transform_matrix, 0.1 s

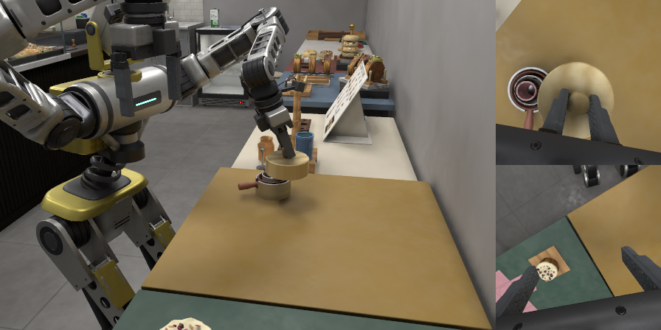R 340 -251 355, 0 0 -100, 0 100 0, 110. L 423 139 154, 28 24 -93, 65 -76 0, 27. Base. Camera 813 -820 530, -43 82 -37, 89 46 0
right matrix: -1.000 0.002 0.002 0.340 0.002 1.000 0.003 -0.251 -0.002 0.003 -1.000 0.355; gripper: 0.110
left matrix: 0.708 0.648 0.279 0.423 0.602 -0.762 0.241 0.139 0.369 -0.002 -0.930 0.154; gripper: 0.027
base: 0.000 0.000 0.000

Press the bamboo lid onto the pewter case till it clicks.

right matrix: -1.000 0.002 0.002 0.340 0.002 1.000 0.003 -0.250 -0.002 0.003 -1.000 0.355
left matrix: 0.708 0.649 0.279 0.398 0.602 -0.761 0.241 0.163 0.369 -0.002 -0.930 0.154; gripper: 0.000
